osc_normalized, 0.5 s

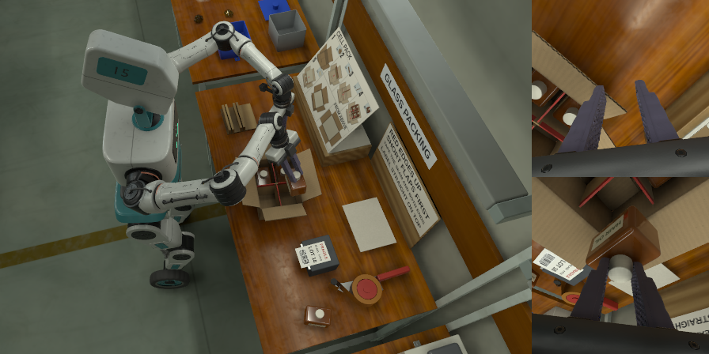R 562 -109 1071, 38 -30 -87, 66 75 3, 29. L 529 127 1012, 4 -7 -100, 52 85 -4, 39. Base. Camera 339 -853 2454, 7 47 -88, 100 -7 5

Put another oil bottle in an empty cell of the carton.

[-0.070, -0.035, -0.142, 0.018, 0.071, -0.160, 1.00, 0.000, 0.000, 0.000, 0.000, 0.000, 0.000, 0.39, 0.000, 0.000, 0.000]
